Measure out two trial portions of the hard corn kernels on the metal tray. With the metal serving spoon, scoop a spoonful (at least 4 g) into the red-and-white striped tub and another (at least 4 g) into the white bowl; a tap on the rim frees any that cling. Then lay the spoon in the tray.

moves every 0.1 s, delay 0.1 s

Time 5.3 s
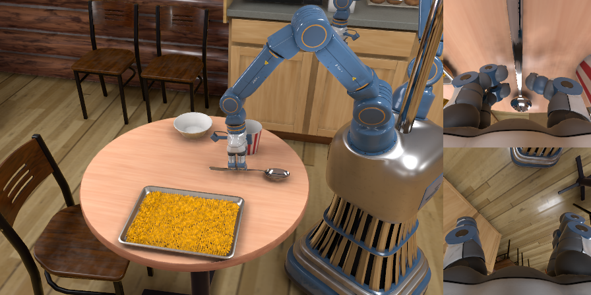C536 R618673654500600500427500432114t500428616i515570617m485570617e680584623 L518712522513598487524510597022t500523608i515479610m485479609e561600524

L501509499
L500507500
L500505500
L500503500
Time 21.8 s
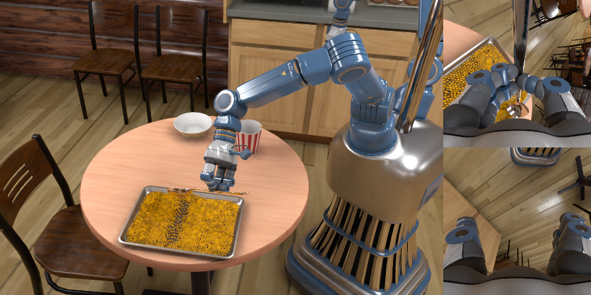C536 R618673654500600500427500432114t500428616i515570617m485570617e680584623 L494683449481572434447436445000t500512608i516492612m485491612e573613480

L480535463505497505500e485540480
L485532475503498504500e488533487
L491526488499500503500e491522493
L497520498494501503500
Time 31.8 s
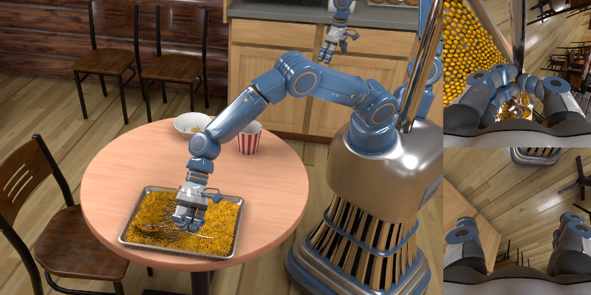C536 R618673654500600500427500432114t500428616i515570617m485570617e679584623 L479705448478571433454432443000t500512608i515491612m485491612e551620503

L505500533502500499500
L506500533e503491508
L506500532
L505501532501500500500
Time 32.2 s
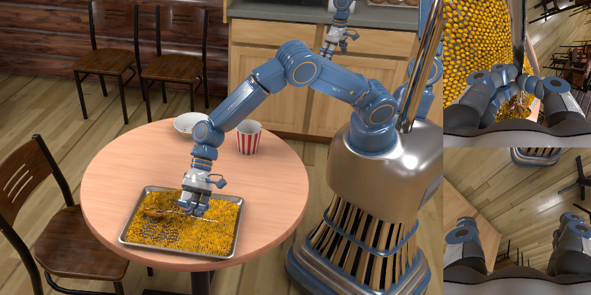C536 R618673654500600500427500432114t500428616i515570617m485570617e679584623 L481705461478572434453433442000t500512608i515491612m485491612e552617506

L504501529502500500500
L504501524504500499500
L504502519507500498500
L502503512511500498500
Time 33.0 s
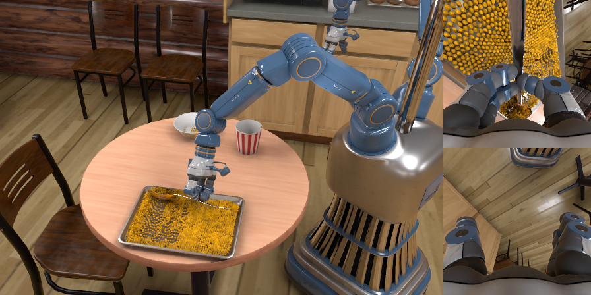C536 R618673654500600500427500432114t500428616i515570617m485570617e680584623 L484708477482587453451451428000t500512608i515491612m485491612e555613505

L498508493524500496500
L499509491526501496500
L499508489527501496500
L498503488526500496500
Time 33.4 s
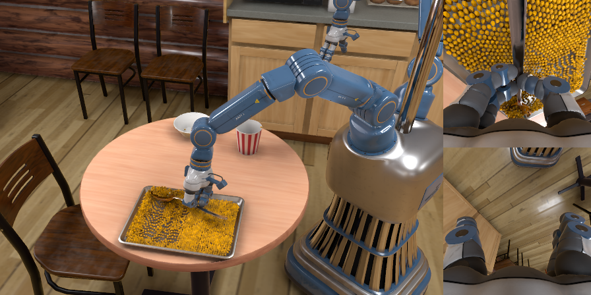C536 R618673654500600500427500432114t500428616i515570617m485570617e680584623 L483711474489598486449483416000t500512608i515491612m485491612e556620492

L498497490523500497500
L500487502515503498500
L501478517507505499500
L501472532502508500500
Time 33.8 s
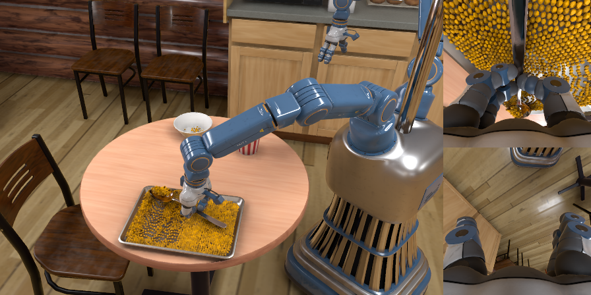C536 R617673654500600500427500432114t500428616i515570617m485570617e680584623 L483710470495598519447513416000t500512608i515491612m485491612e556633483

L502471543501510500500
L502477547501511500500
L502485548500511500500
L502490550498512500500
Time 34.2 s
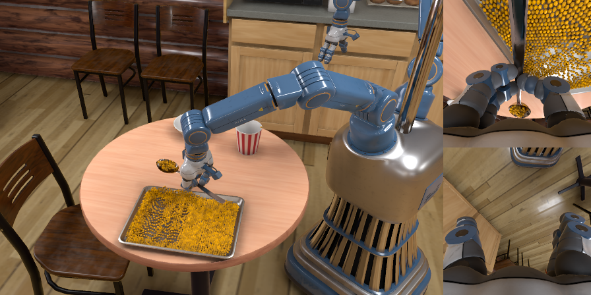C536 R618673654500600500427500432114t500428616i515570617m485570617e680584623 L484698490498598521434515426000t500512608i515491612m485491612e558620490

L502492553497513500500
L502493554496513500500
L502494552495513501500e496491518
L502495549495512501500
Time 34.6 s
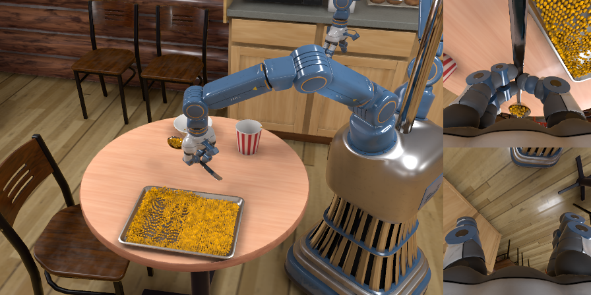C536 R618673654500600500427500432114t500428616i515570617m485570617e680584623 L485695513502599516421511439000t500512608i515491612m485491612e557615498

L502498546494511501500
L502500543494510502500
L502501540494510502500
L502502532495508502500
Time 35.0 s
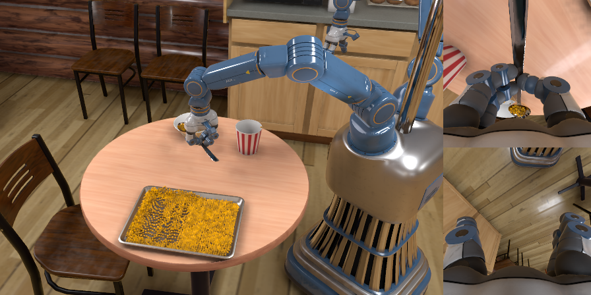C536 R618673654500600500427500432114t500428616i515570617m485570617e680584623 L487694531502600507413505451000t500512608i515491612m485491612e555613505

L501502522497505502500
L501501510499502501500
hold
L500499500500500500500
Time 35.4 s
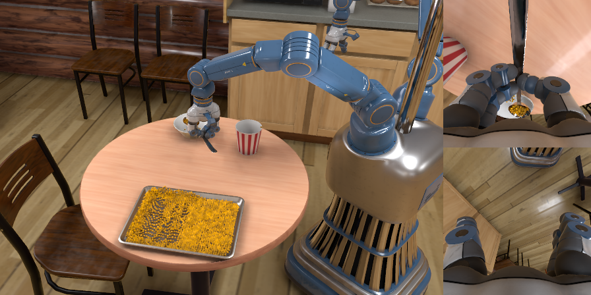C536 R618673654500600500427500432114t500428616i515570617m485570617e680584623 L487695541500600502409501458000t500512608i515491612m485491612e553613510

hold
hold
hold
hold
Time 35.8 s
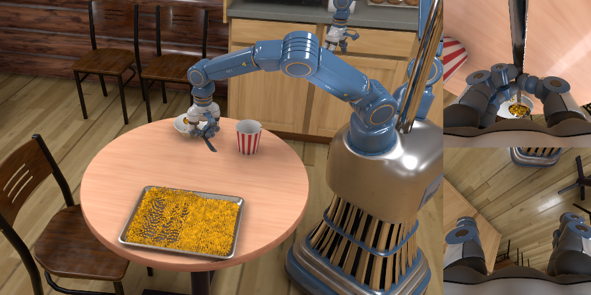C536 R618673654500600500427500432114t500428616i515570617m485570617e680584623 L487695541500600502409501458000t500512608i515491612m485491612e553613510

hold
hold
L501496501494500502500
L503492503487500505500
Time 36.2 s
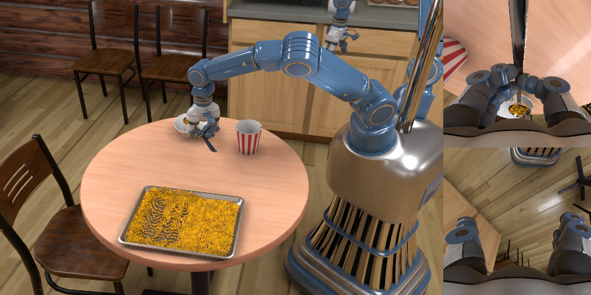C536 R618673654500600500427500432114t500428616i515570617m485570617e680584623 L487695541500600500409500458000t500512608i515491612m485491612e553612511

L504488508482500507500
L505485511478500508500
L505484515476500509500
L506484518475500509500
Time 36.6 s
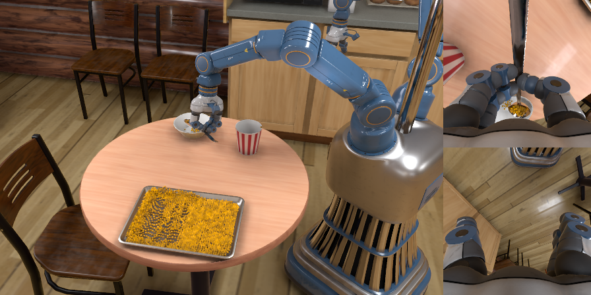C536 R618673654500600500427500432114t500428616i515570617m485570617e680584623 L489691544490597476410481461000t500512608i515491612m485491612e554608519

L508484520475500509500
L509485521475500510500
L509486523474500510500
L509487525475500510500
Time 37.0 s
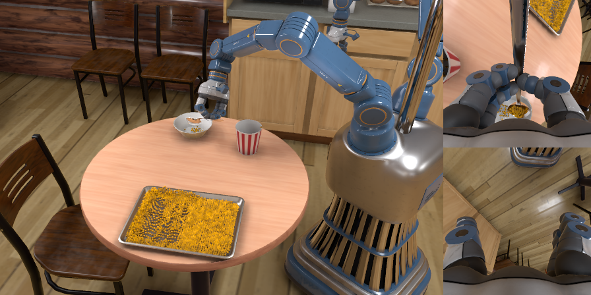C536 R618673654500600500427500432114t500428616i515570617m485570617e680584623 L493683553475575439416452475000t500512608i515491612m485491612e553609537

L509490524476500509500e491517537
L509492522478500508500
L508495519482500507500e498515535
L506497516485500506500e503512533
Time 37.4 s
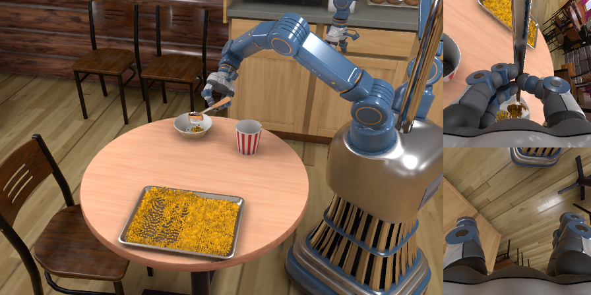C536 R618673654500600500427500432114t500428616i515570617m485570617e679584623 L497679564466547418424435495000t500512608i516492612m485491612e551616553

L504498510489500504500e503509525
L502499505494500502500e503504515
L502499502
hold
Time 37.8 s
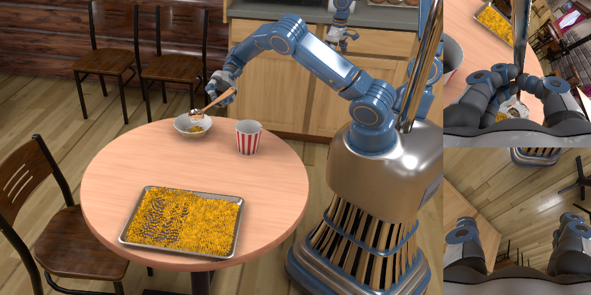C536 R618673654500600500427500432114t500428616i515570617m485570617e680584623 L498679568464533413428431504000t500512608i516492612m485491612e552618561

L500500500500500500500
hold
hold
L499494492503498500500e503493496
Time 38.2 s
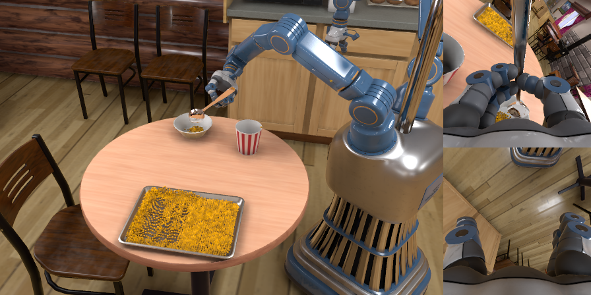C536 R618673654500600500427500432114t500428616i515570617m485570617e680584623 L498679568464533413427431504000t500512608i516492612m485491612e552618561

L498490484506496498500e506486491
L496491475510493497500e504484482
L495495467514490496500
L494500455520486496500
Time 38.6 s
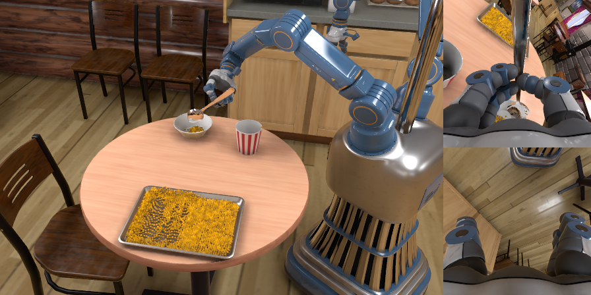C536 R618673654500600500427500432114t500428616i515570617m485570617e680584623 L497676562470541414426433494000t500512608i516492612m485491612e554613557

L495505446526483495500
L495508441529481497500
L495509440529480499500
L495511440529481501500
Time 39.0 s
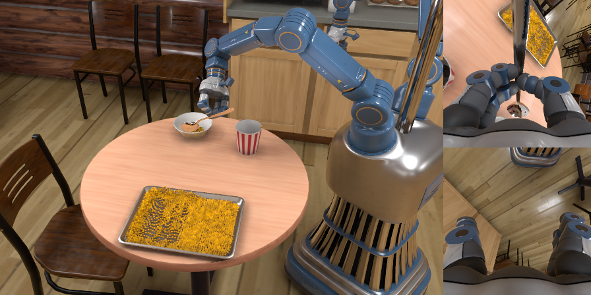C536 R618673654500600500427500432114t500428616i515570617m485570617e679584623 L494678539494571430428448454000t500512608i516492612m485491612e554607537

L494513441528482503500
L494515443527482505500
L494516445525482507500
L495519446524483509500
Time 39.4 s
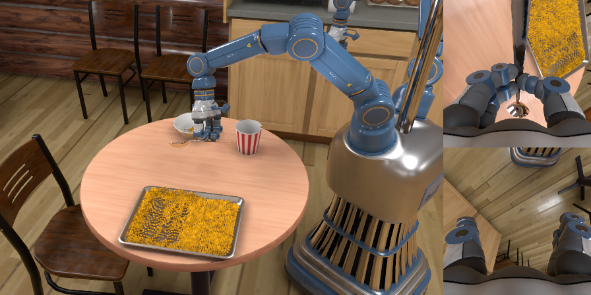C536 R618673654500600500427500432114t500428616i515570617m485570617e680584623 L490685511507595471450478416000t500512608i516492612m485491612e558605514

L496524446524484510500
L496530447522484511500
L495534451520485511500
L496533463515488509500
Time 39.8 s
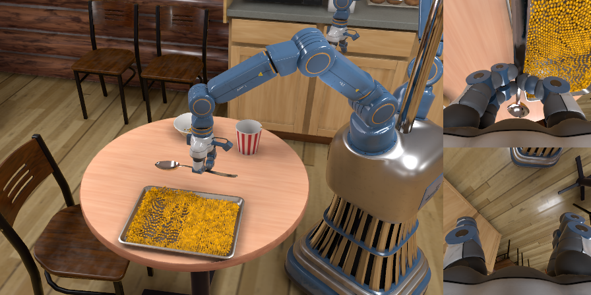C536 R618673654500600500427500432114t500428616i515570617m485570617e680584623 L487696487496600505474504403000t500512608i516492612m485491612e559612497

L498530476510492506500
L499526489506496504500
L500521497
L501516501500500500500
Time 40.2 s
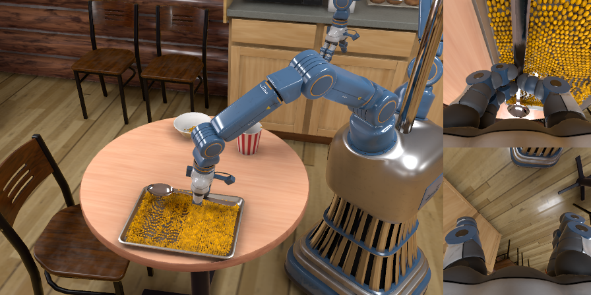C536 R618673654500600500427500432114t500428616i515570617m485570617e680584623 L486708478487598518484516403000t500512608i516492612m485491612e558619491

L501512501
L500509500
L500506500
hold
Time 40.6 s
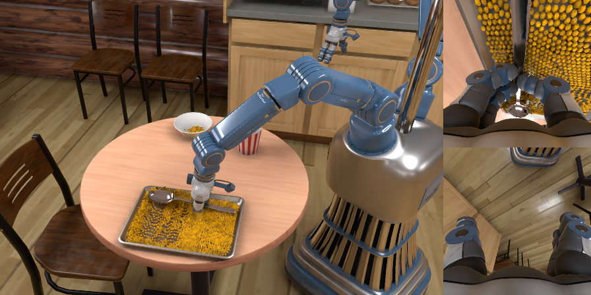C536 R618673654500600500427500432114t500428616i515570617m485570617e680584623 L486714478487598518484516403000t500512608i516492612m485491612e557622490

hold
hold
hold
hold
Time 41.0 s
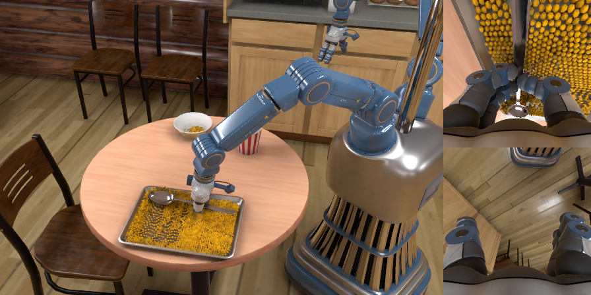C536 R618673654500600500427500432114t500428616i515570617m485570617e680584623 L486714478487598518484516403000t500512608i516492612m485491612e556622490

hold
Lm500503498
Lt500501498i500499498m500499498
Lt500507500i500492498m500491500
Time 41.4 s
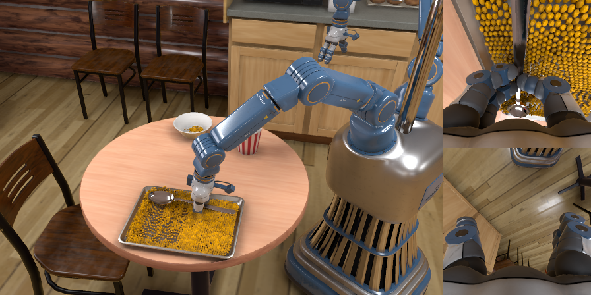C536 R618673654500600500427500432114t500428616i515570617m485570617e680584623 L486714478487598518484516403000t500512608i516492612m485491612e556622490

Lt500511501i500487499m500488498
Lt500511500i500487501m500487500
Lt500510500i500490500m500491499
Lt500508499i500495499m500495499
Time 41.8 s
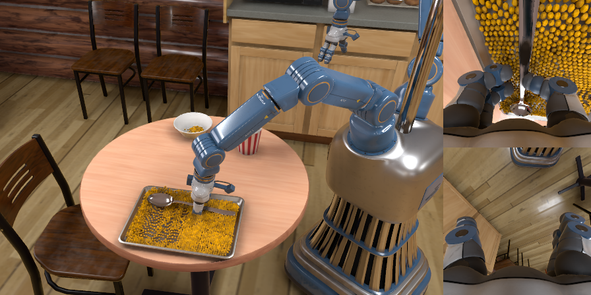C536 R618673654500600500427500432114t500428616i515570617m485570617e680584623 L486714478487598518484516403015t500520608i516483610m485482611e556622490

hold
Lt500502499
Lt500498500
hold
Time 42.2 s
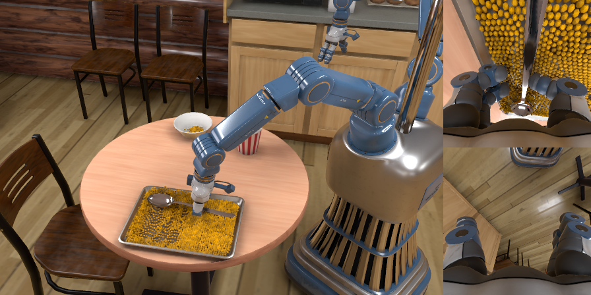C536 R618673654500600500427500432114t500428616i515570617m485570617e680584623 L486714478487598518484516403027t500527607i516478609m485477610e556622490

hold
Lt500501501i500497500m500497500
L500496500t500502500
L500491500i500496500
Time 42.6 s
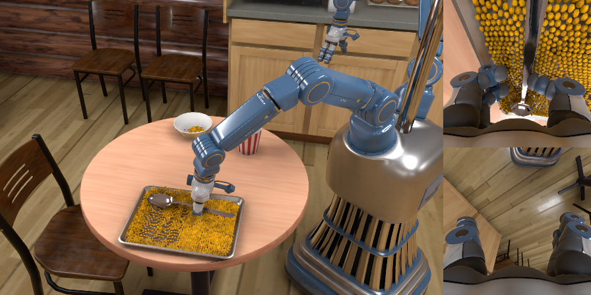C536 R618673654500600500427500432114t500428616i515570617m485570617e680584623 L486714478487598518484516403026t500525608i516477609m485476610e557622490

L500484500t500506500i500493500m500494500
L501477500t500502500i500497500m500498500
L503468501t500507500i500493500m500493500
L506462503t500502500i500498500m500497500
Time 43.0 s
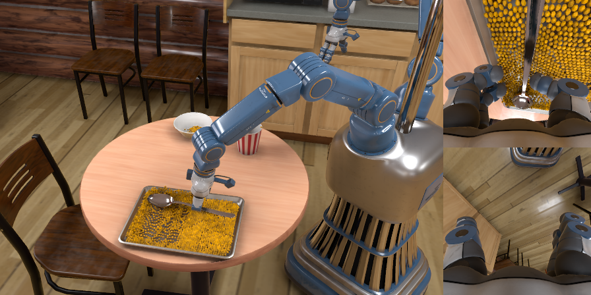C536 R618673654500600500427500432114t500428616i515570617m485570617e680584623 L486706478487598518484516403035t500529608i516472609m485472610e559616492

L509460504t500507501i500493501m500492501
L511461505t500510504i500489504m500489504
L512465506
L512471506
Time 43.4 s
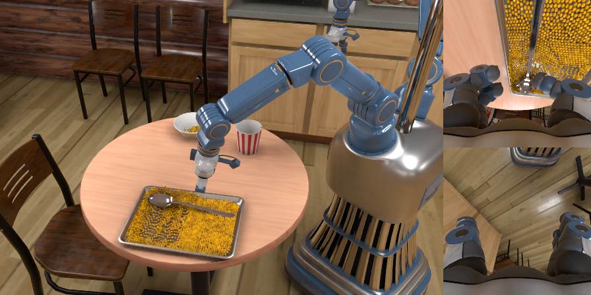C536 R618673654500600500427500432114t500428616i515570617m485570617e680584623 L490691480487598518484516403047t500535609i516466611m485466611e564608494

L510479504
L506486503
L503493501t500501500
L501498501
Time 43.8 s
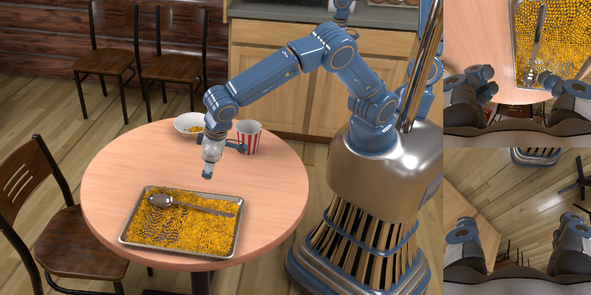C536 R618673654500600500427500432114t500428616i515570617m485570617e680584623 L494680482487598518484516403059t500541612i516459613m485460614e570602497

L500500500
hold
hold
hold
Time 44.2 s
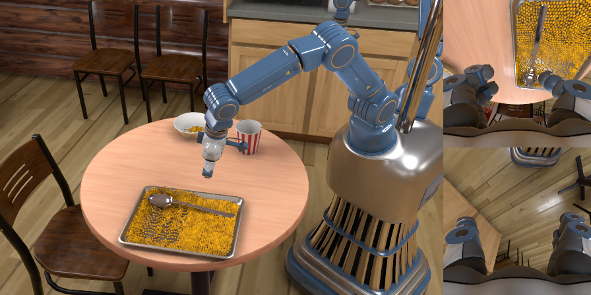C536 R618673654500600500427500432114t500428616i515570617m485570617e680584623 L494680482487598518484516403060t500542612i516459613m485459614e570602497

hold
hold
hold
hold
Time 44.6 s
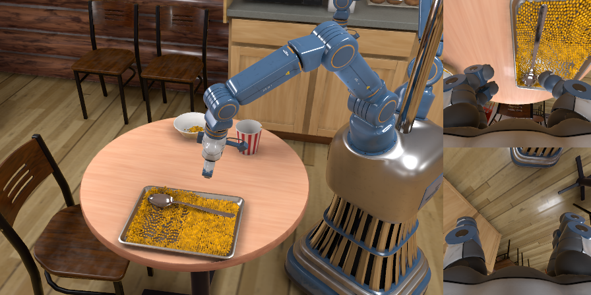C536 R618673654500600500427500432114t500428616i515570617m485570617e680584623 L494680482487598518484516403060t500542612i516459613m485459614e570602497

hold
hold
hold
hold
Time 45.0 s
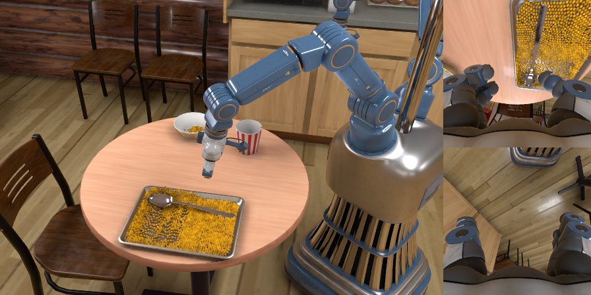C536 R618673654500600500427500432114t500428616i515570617m485570617e680584623 L494680482487598518484516403060t500542612i516459613m485459614e570602497

hold
hold
hold
hold
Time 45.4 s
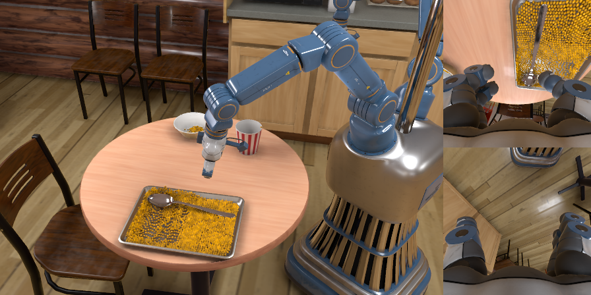C536 R618673654500600500427500432114t500428616i515570617m485570617e680584623 L494680482487598518484516403060t500542612i516459613m485459614e570602497

hold
hold
hold
hold
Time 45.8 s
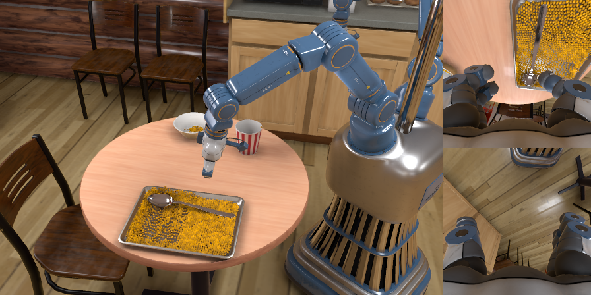C536 R618673654500600500427500432114t500428616i515570617m485570617e680584623 L494680482487598518484516403060t500542612i516459613m485459614e570602497

done
